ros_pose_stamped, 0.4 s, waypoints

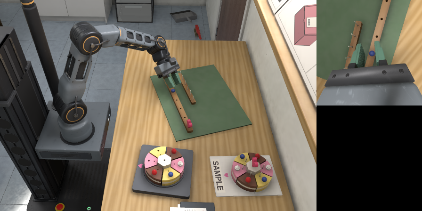R 498 153 76, 46 -53 -71, -75 -66 -1, 27. Base. Camera 467 -886 1002, -3 70 -72, 100 4 0
pose: {position: {x: 0.4976, y: 0.1534, z: 0.0760}, orientation: {x: 0.841, y: -0.385, z: 0.347, w: 0.155}}
gripper: {position: 0.0273}
base: {forward: 0.0000, left: 0.0000, turn_left: 0.000}

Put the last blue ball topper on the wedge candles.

pose: {position: {x: 0.4967, y: 0.1527, z: 0.0434}, orientation: {x: 0.841, y: -0.383, z: 0.349, w: 0.158}}
base: {forward: 0.0001, left: 0.0000, turn_left: 0.000}
